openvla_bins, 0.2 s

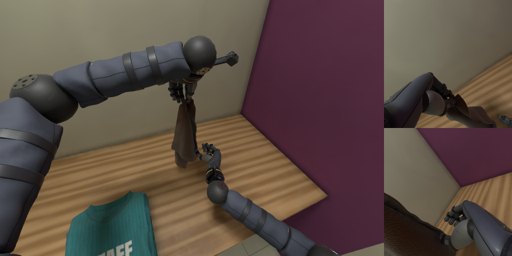R 41 94 678, -63 -31 72, 76 -42 49, 28, tips 15 25 124, 21 69 126, 4 69 125, -13 69 122, -28 71 109. L -20 -102 530, -5 66 75, 37 71 -60, 0, tips 18 -40 124, 22 -51 126, 3 -47 126, -13 -47 122, -28 -49 109. Base. Head 0 41. Camera 702, 0 -75 -66

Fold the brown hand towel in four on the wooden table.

127 126 131 128 128 128 75 128 128 128 128 128 128 128 128 128 128 128 128 128 128 128 128 128 128 128 128 128 0 128 128 128 128 128 128 128 128 128 128 128 128 128 128 128 128 128 128 128 128
